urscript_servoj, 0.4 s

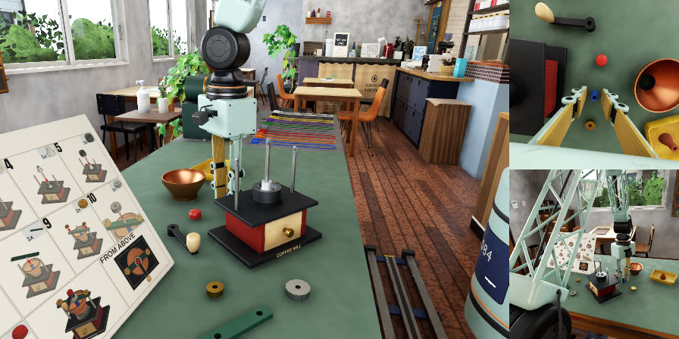R joints 6 41 117 0 22 -54, 702 -68 34, 0 0 -100, 75 -66 0, 39. Torso joints 145. Camera 503 674 380, 17 -93 -34, -98 -19 2
servoj([0.0995, 0.7167, 2.0467, -0.0052, 0.3806, -0.9408])
rq_move(198)
set_torso([0.145])

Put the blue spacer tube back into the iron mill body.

servoj([0.1000, 0.7169, 2.0460, -0.0052, 0.3815, -0.9412])
rq_move(253)
